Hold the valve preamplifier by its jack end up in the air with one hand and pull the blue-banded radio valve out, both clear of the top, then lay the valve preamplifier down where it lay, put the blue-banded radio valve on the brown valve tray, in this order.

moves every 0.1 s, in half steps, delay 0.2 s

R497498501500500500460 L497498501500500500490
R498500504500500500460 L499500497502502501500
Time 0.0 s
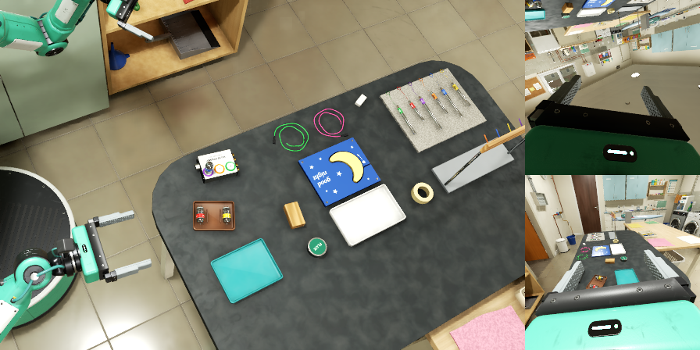C563 R486794352593507537538486408110e380820263 L488794500592507461539459583110e398873535

R498502508497498501460 L504506491504506500500
R497504516495498502461 L510514483511512501500
R497508525494498504500 L518520473516518503500
R497514534491496505500 L523526467522522504500
R498514537488494506500 L528530460524526505500
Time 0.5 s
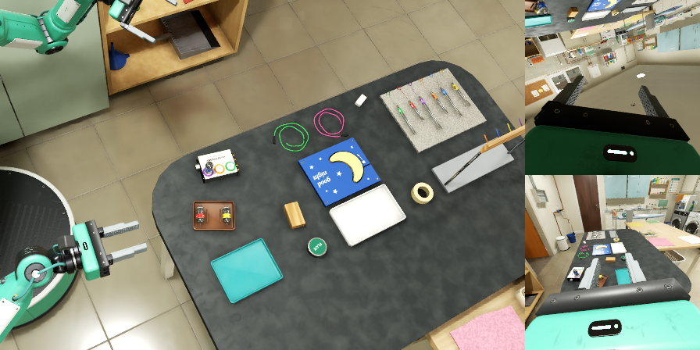C563 R486795354592508538539484409045e382820263 L490796497589510456544455578100e398872537

R497516539488494506500 L527534458527528504500
R496516540488496506500 L527534458527528504500
R496516540488496506500 L527534458529528505500
R497516539490496506500 L526532459526528506500
R497518539490494506500 L526532459526528506500
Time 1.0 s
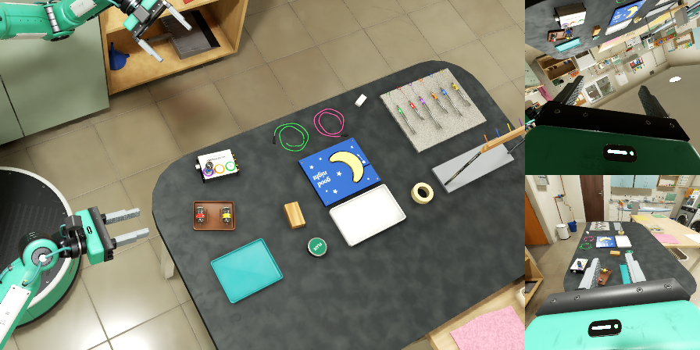C563 R486799364590517540543478412045e391823267 L498805486576526440562442553100e403864543

R495516538488494506500 L526534459527528504500e550470498
R495516538488494506500 L528534460527528504500e554470490
R497516539488496506500 L527532462526528506500e555470487
R497516539490496506500 L525532461527528504500
R497516539488494506500 L525534461527528504500
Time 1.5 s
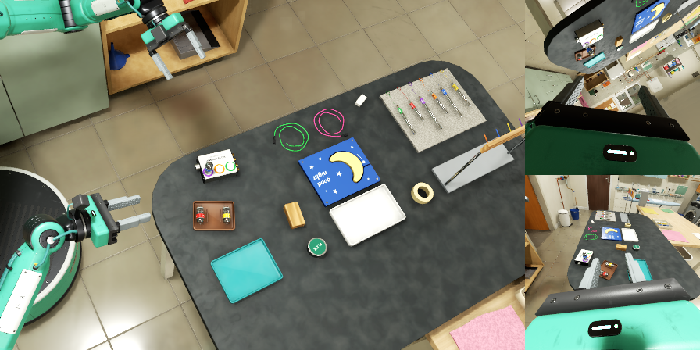C563 R485804374587525542548472417045e401825272 L506814476558545432574437521100e415856545

R495516538488494506500 L527532462527526504500
R495516538488496506500 L526532464528526507500
R495516538490496506500 L526532464528528507500
R497516539490494506500 L526532464527528504500
R497518539488494507500 L526532464527528504500
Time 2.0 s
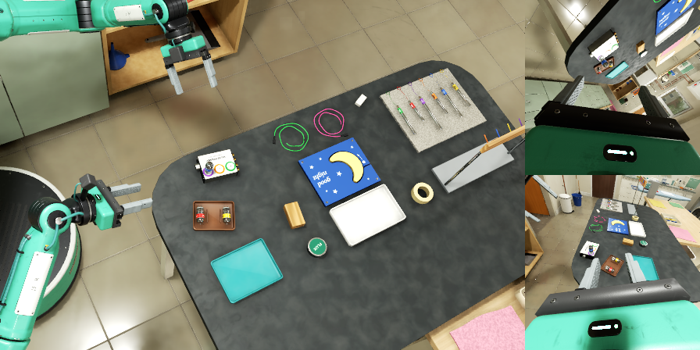C563 R485809385584535542553466423045e413826280 L514824465535566434579441482100e432845538

R497516539488496506500e539506534 L526532464527528504500
R495516538488496506500e538506536 L528530465527528504500
R495516538488496506500e537502533 L527530467527526504500
R495514538488494506500e535500533 L527530467527526504500
R496514536490494506500 L529532467527526504500
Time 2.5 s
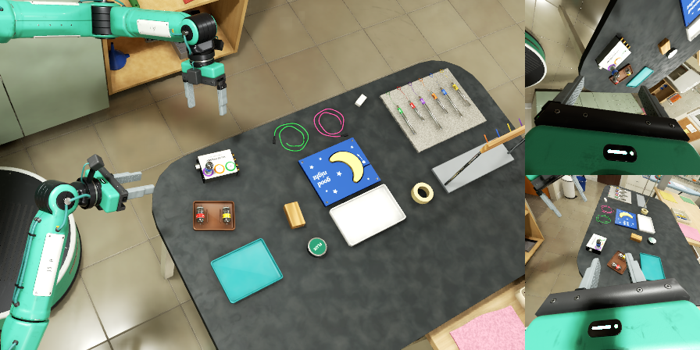C563 R485814395580544542559461429045e423827288 L522833456516582446572453450100e446837527

R496516536490496506500 L529530467527528504500
R495516538488496506500 L529530467527528504500
R495516538488494506500 L529528467527526504500
R498516537488494506500 L529530467527526504500
R495516538490496506500 L529528467527526504500
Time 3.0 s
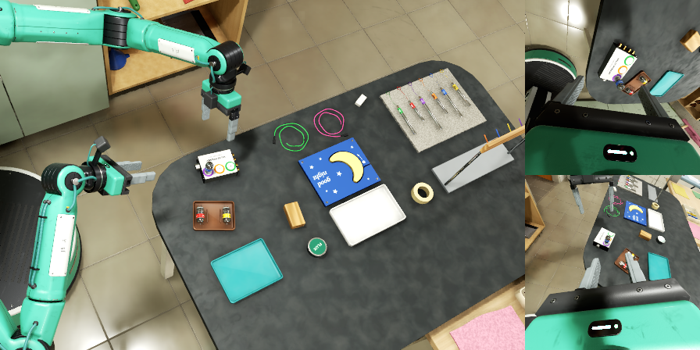C563 R484818403576551541563458435045e430826296 L530842448502593463560469426100e455829515

R495516538490496506500 L531530468527528504500
R496514536488496506500 L530526470527526504500
R496512531489496504500 L526524473525524503500
R496510527494496504500 L519518478519518502500
R496506518496496503500 L511512486513512502500
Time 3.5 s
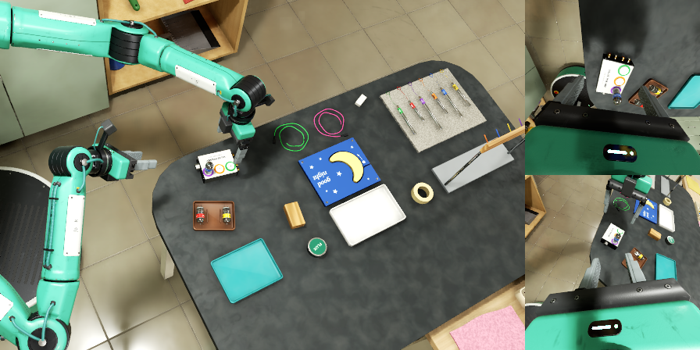C563 R484823413571559538568455442045e438824305 L538850440490599487541492409100e464817495

R497502510496498503500 L505504494507506499500
R497500505
hold
hold
hold
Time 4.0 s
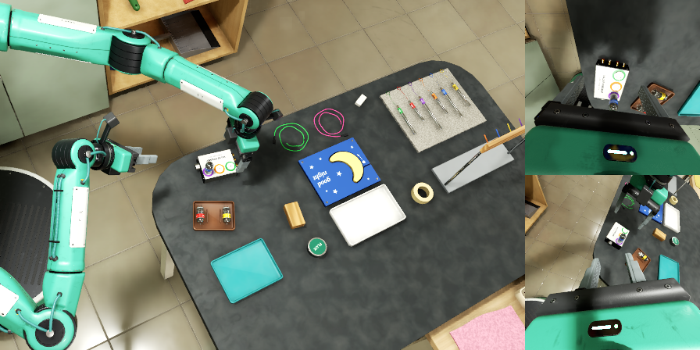C563 R484824416569562538570455445045e441823309 L541852437488599496533500406100e466811484

hold
hold
R496498500 L495496502
hold
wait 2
L496508498
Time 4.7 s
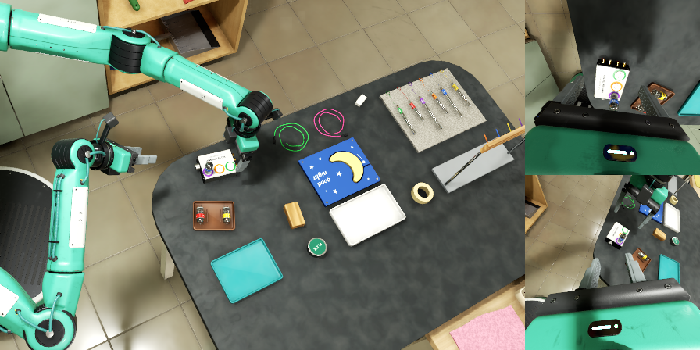C563 R484824416569562538570455445045e441823309 L541852437489599496533500406100e466812484

L496520500
L497538501
L496550503
L495556502
L496554503e493530488
L496546500
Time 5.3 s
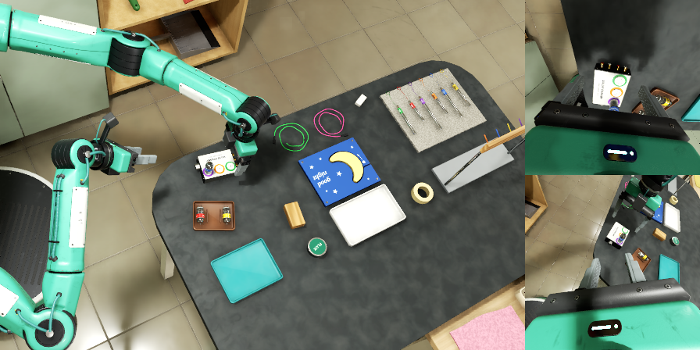C563 R484824416569562538570455445045e441824309 L540859437489599496533500406100e465815484

L496536498
R497498501 L496524500
L496514500
L497506501
hold
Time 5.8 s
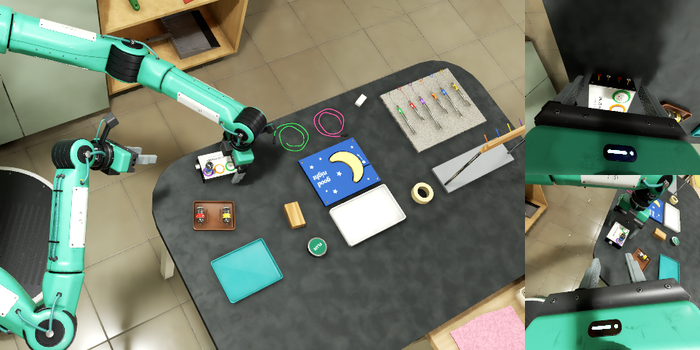C563 R484824416569562538570455445045e441823309 L540871437488599496533500406100e464821483

hold
L496496500500500500460
L496498500500500500460
L497498501500500500467
hold
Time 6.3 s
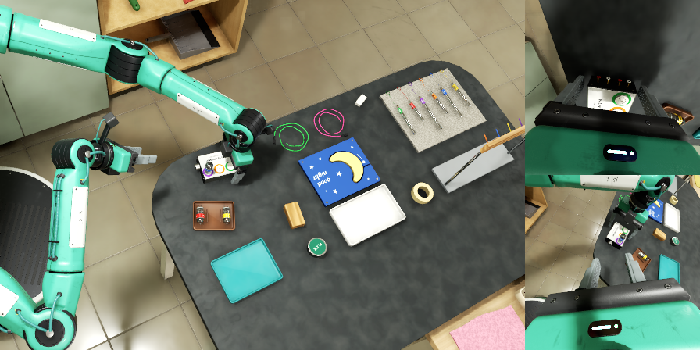C563 R484824416569562538570455445045e441823309 L540872437489599496533500406077e464822483

hold
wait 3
L497490501498504499500
L496480500497508496500
L492462494494512495500
R497498501 L484448488490516493500
